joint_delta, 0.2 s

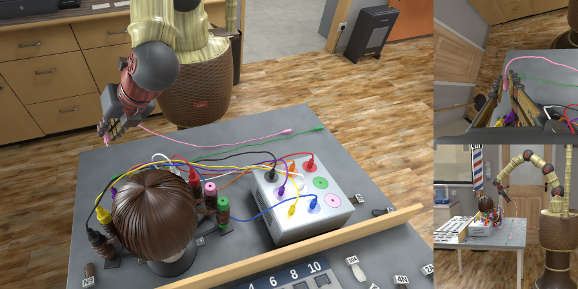R joints 12 27 19 88 -40 70 -1, 534 -282 243, -38 -54 -75, -30 84 -45, 12. Torso joints 232. Base. Camera 1037 -115 674, -66 14 -74, 23 97 -2

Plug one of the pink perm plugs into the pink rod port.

R399496519535375526438488 B500500500
